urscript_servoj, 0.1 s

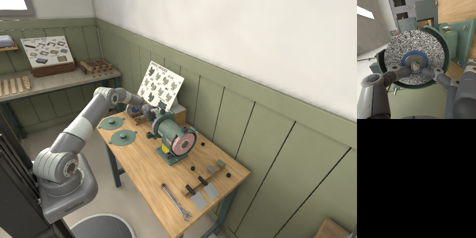R joints -38 69 -4 60 -120 144 -91, 649 141 169, 6 -100 -5, 22 7 -97, 23, tips 0 -24 158, 30 123 159, 0 22 160, -30 124 157. Torso joints 759. Base. Camera 125 -645 882, 52 62 -58, 79 -61 5
servoj([-0.6694, 1.2011, -0.0756, 1.0447, -2.0889, 2.5142, -1.5850])
rq_move(217)
set_thumb([0.000, -0.024, 0.158])
set_index([0.030, 0.123, 0.159])
set_middle([0.000, 0.022, 0.160])
set_ring([-0.030, 0.124, 0.157])
set_torso([0.759])
set_base([0.000, 0.000, 0.0000])

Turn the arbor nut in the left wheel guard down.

servoj([-0.6557, 1.1812, -0.0218, 1.1135, -2.1184, 2.5317, -1.5344])
rq_move(220)
set_thumb([0.000, -0.023, 0.158])
set_index([0.030, 0.125, 0.156])
set_middle([0.000, 0.021, 0.160])
set_base([0.000, 0.000, 0.0002])
